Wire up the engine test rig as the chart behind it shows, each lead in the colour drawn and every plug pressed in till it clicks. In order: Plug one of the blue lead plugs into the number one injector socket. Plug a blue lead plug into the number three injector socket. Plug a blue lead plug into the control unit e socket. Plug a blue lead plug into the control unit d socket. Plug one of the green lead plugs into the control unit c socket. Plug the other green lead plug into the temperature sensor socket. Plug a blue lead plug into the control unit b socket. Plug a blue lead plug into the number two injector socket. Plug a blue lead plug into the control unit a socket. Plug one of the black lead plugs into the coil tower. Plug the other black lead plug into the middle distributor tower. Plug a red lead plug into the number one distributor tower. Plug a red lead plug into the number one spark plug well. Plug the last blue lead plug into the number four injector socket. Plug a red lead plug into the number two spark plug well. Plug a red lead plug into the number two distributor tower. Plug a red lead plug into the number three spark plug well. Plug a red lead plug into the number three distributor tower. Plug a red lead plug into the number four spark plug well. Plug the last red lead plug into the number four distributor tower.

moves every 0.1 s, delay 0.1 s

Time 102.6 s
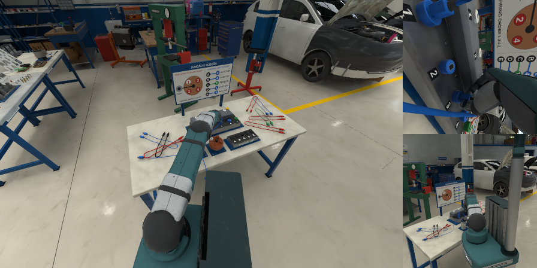C545 R541679474559577525460500592004t516534624i516560625m507545564e501599359 E415545

hold
hold
hold
hold
R500498500t501515495i503485495
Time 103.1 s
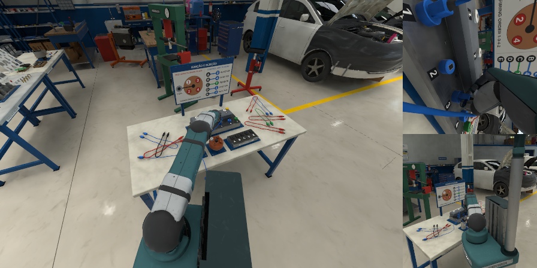C545 R541679474559577525460500592004t516534624i516560625m507545564e501599359 E415545

R500499500500500500500t499500500i500499500
R500500499t500498500i500502500
Rt499496500i499504500
R500501499
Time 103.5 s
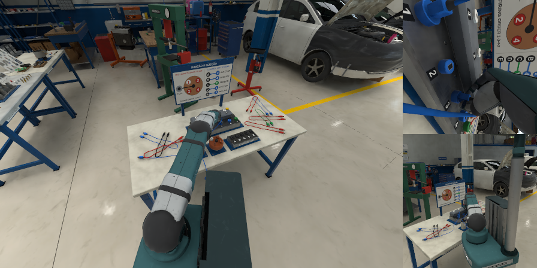C545 R541679475559577526460500592008t516531624i516563625m507545564e501599359 E415545

Rt500498500
R498499499t500498500m500500502
R497493498i500501500
R493480497500499500500t499498500m499499507
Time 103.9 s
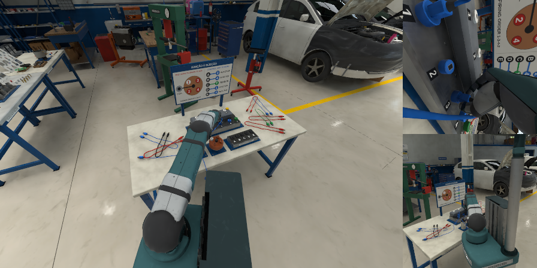C545 R541679475559577525460500592011t516529624i515565625m507545565e501599359 E415545

R491467496m499499504
R490459496500499500500
R492461496m500500502
R495474497
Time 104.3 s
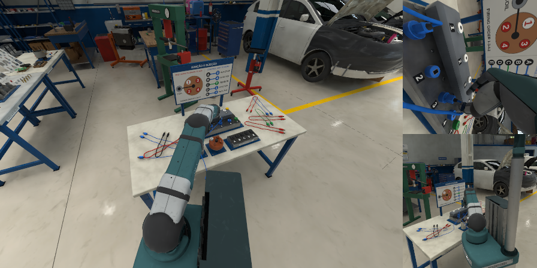C545 R537664473559577527459500591012t516528624i515566626m506543569e499586356 E415545

Rm500500502
Rm500500502
Rm500500502
Rm500500502
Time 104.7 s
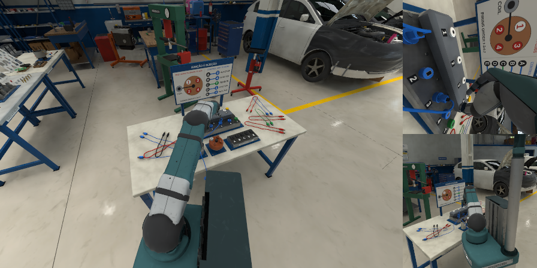C545 R537661473558577526459500591012t515527624i515566626m506543572e498584355 E415545

Rm500500502
hold
hold
hold
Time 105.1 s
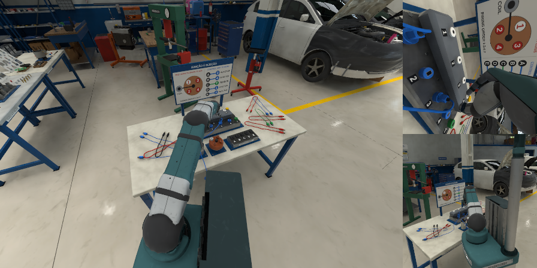C545 R537661473558577526459500591012t515527624i515566626m506543574e498584356 E415545

hold
hold
hold
R499499499500501501500t500498500i500502500
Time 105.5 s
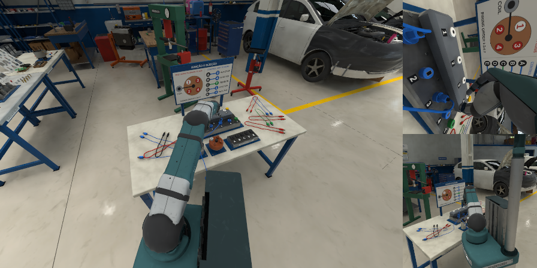C545 R537661473558577526459500591012t515527624i515566626m506543574e498584356 E415545

R496495492502505507500
R492491484504511513500
R490492479505514516500
R489497479505514517500
